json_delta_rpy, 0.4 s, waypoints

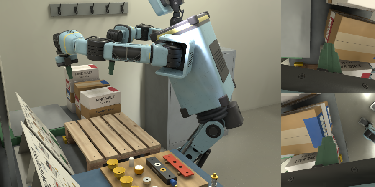R 461 66 1005, 10 11 -99, -71 -69 -15, 0. L 627 224 1006, -10 -10 -99, -71 -69 14, 0. Base. Camera -339 1633 1453, 35 -88 -31, -93 -36 -1

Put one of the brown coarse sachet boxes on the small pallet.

{"right": {"position": {"x": -1.0, "y": -0.9, "z": -6.4}, "rotation": {"roll": 0.1, "pitch": -0.3, "yaw": 0.3}}, "left": {"position": {"x": 0.3, "y": 0.0, "z": -6.1}, "rotation": {"roll": 0.0, "pitch": -0.1, "yaw": 0.1}}, "base": {"forward": -0.3, "left": -0.3, "turn_left": 0.0}}
